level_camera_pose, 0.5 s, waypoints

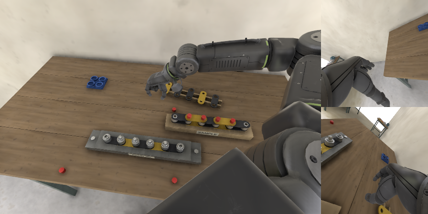R -17 440 408, -1 100 -1, -94 -1 34, 24, tips 12 14 104, 13 64 105, 5 37 62, -8 34 55, -18 33 50. L -566 223 62, 0 100 0, 54 0 -84, 81, tips 13 10 103, 18 -89 104, 3 -90 105, -11 -90 102, -24 -88 86. Base. Head -33 51. Camera 525, 0 78 62, 100 0 0
R496610352499600499406499534024t500500500i500500500m500500500r500500500l500500500 L359556265500600500554500416081t500500500i500500500m500500500r500500500l500500500 B500500500 E500500

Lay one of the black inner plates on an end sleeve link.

R520618374499600500407499537023t500501500i500499500 L359556266
